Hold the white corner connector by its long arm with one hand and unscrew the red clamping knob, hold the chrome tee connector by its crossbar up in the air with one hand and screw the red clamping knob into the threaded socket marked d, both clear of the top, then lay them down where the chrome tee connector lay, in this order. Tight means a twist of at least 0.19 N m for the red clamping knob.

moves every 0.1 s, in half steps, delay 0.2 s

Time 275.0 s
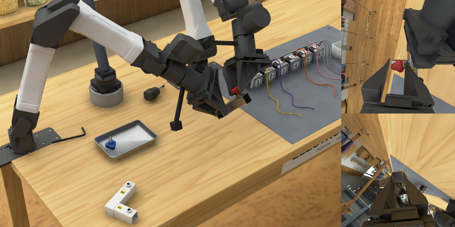C537 R536724546581558512443571540025 L543709551511565425447567551036

L497508506560580447500
L500508508566590441496
L502506510566592441500
L505506510564590443500
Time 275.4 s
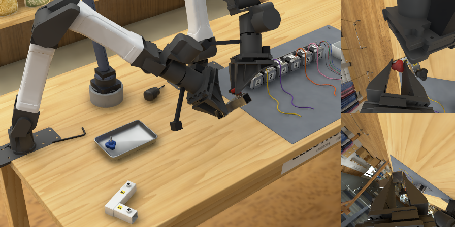C537 R536724546580558512442571540025 L542710551503582442487558581028

L507504507559582448500
L507502504547564459500
L507500501529542472512
L503498497500504497500
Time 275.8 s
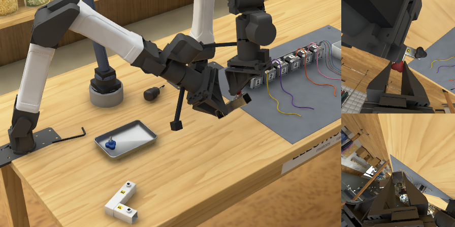C537 R536724546581558512443571540025 L542712553514597478553512584028

L501496496474468519500
L498496493453438538500
L498496493440420550500
L498492493434412556500
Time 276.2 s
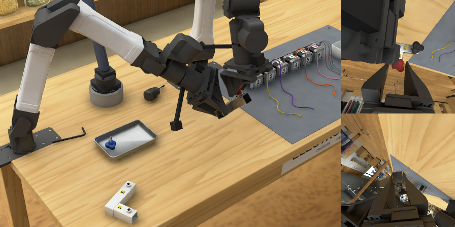C537 R536724546581558512443571540025 L543711553517597481558506581040

L500492494433412558500
L501492496437414556500
L501494499444422552500
L501496499455438540500
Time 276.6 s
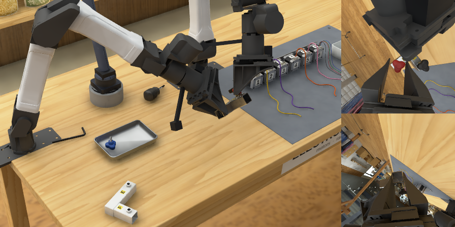C537 R536724546581558512443571540025 L543710551504584445494555583040

L500500500471462525485
L501502501499500501500
L500502500523534478500
L496504502545564460500
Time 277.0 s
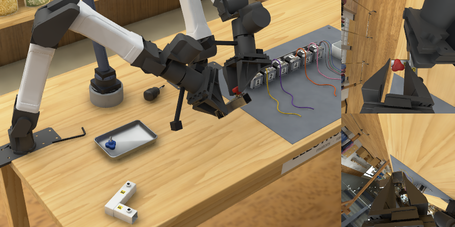C537 R536724546581558512443571540025 L543709551511565425447567551030

L499506504559580448500
L500506506564588443496
L502504507566592441500
L502504507563588444500
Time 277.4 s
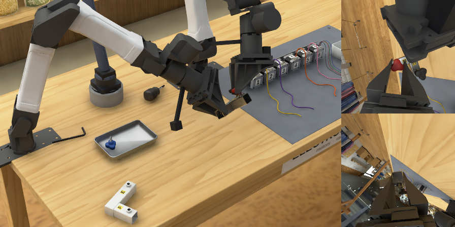C537 R536724546581558512443572540025 L543710551503581442486558581028

L503504506559582448500
L503502503547564459500
L503500500530544473512
L500500497514522488500
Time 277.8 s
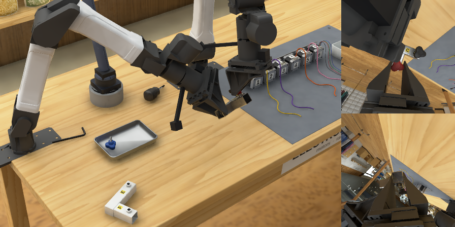C537 R536724546581558512443572540025 L543712553514596478553512584028

hold
hold
hold
L500498497485482513500
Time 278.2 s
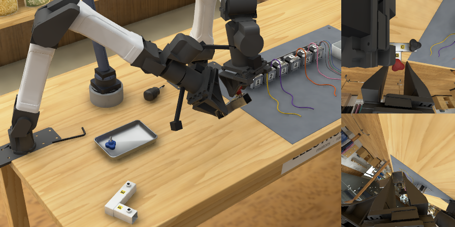C537 R536724546581558512443572540025 L543712553523597487569493573040

L498496496470460527500
L497496494452434540500
L498494493440418550500
L500492494434410556500
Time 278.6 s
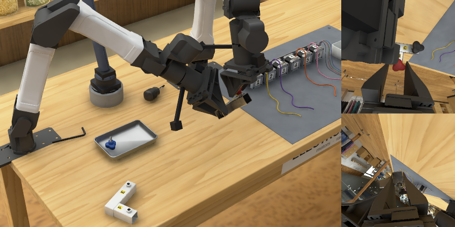C537 R536724546581558512443572540025 L543711553516597480559506581040

L500490494433410558500
L501492496437414556500
L501494499441422552500
L501496499455440540500
